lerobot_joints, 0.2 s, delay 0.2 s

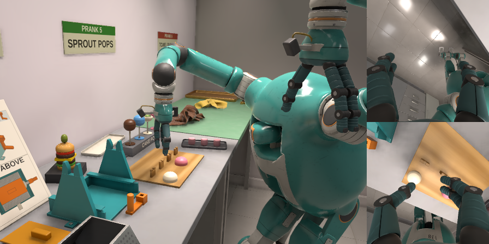R joints 133 52 -96 98 -68 79 -16, 491 -67 955, 0 -1 -100, -8 -100 1, 50, tips 0 -34 145, 12 33 146, -12 33 146. L joints 47 135 -1 100 -44 103 -70, 345 398 1166, 0 0 -100, 0 -100 0, 126, tips 0 75 145, 12 -74 147, -12 -74 147. Torso joints 404. Base. Camera 758 812 1283, -35 -90 -26, -94 35 3
{"right_j1.pos": 132.7, "right_j2.pos": 52.2, "right_j3.pos": -95.9, "right_j4.pos": 98.4, "right_j5.pos": -67.9, "right_j6.pos": 78.6, "right_j7.pos": -15.9, "right_grip.pos": 40, "right_thumb_x.pos": 0.0, "right_thumb_y.pos": -34.1, "right_thumb_z.pos": 145.2, "right_index_x.pos": 11.5, "right_index_y.pos": 32.7, "right_index_z.pos": 146.1, "right_middle_x.pos": -11.5, "right_middle_y.pos": 33.1, "right_middle_z.pos": 146.4, "left_j1.pos": 46.5, "left_j2.pos": 134.9, "left_j3.pos": -0.8, "left_j4.pos": 100.2, "left_j5.pos": -43.6, "left_j6.pos": 102.9, "left_j7.pos": -69.8, "left_grip.pos": 100, "left_thumb_x.pos": 0.0, "left_thumb_y.pos": 75.1, "left_thumb_z.pos": 145.4, "left_index_x.pos": 11.5, "left_index_y.pos": -74.1, "left_index_z.pos": 146.5, "left_middle_x.pos": -11.5, "left_middle_y.pos": -74.1, "left_middle_z.pos": 146.5, "t1.pos": 403.8, "forward.pos": 0.0, "left.pos": 0.0, "turn_left.pos": 0.0}

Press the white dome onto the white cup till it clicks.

{"right_j1.pos": 132.0, "right_j2.pos": 44.7, "right_j3.pos": -96.0, "right_j4.pos": 96.5, "right_j5.pos": -68.9, "right_j6.pos": 75.8, "right_j7.pos": -10.7, "right_grip.pos": 40, "right_thumb_x.pos": 0.0, "right_thumb_y.pos": -33.8, "right_thumb_z.pos": 145.3, "right_index_x.pos": 11.5, "right_index_y.pos": 32.9, "right_index_z.pos": 146.1, "right_middle_x.pos": -11.5, "right_middle_y.pos": 32.7, "right_middle_z.pos": 146.5, "left_j1.pos": 46.6, "left_j2.pos": 134.9, "left_j3.pos": -0.8, "left_j4.pos": 100.3, "left_j5.pos": -43.5, "left_j6.pos": 102.9, "left_j7.pos": -69.8, "left_grip.pos": 100, "left_thumb_x.pos": 0.0, "left_thumb_y.pos": 75.1, "left_thumb_z.pos": 145.4, "left_index_x.pos": 11.5, "left_index_y.pos": -74.1, "left_index_z.pos": 146.5, "left_middle_x.pos": -11.5, "left_middle_y.pos": -74.1, "left_middle_z.pos": 146.5, "t1.pos": 404.0, "forward.pos": -0.1, "left.pos": -0.1, "turn_left.pos": 0.0}
